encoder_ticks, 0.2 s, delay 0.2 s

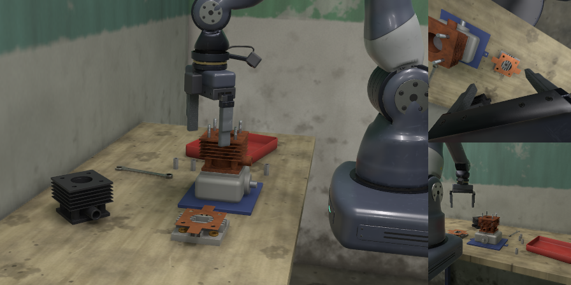R joints -10 21 105 0 55 -32, 414 62 955, 1 0 -100, -67 75 0, 110. Torso joints 490. Base. Camera 203 1101 1238, 18 -94 -27, -98 -20 3
1937,2283,3237,2050,2668,1682,110,490,0,0,2048

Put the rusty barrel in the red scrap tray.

2086,2263,3246,2050,2676,1734,110,490,0,0,2048
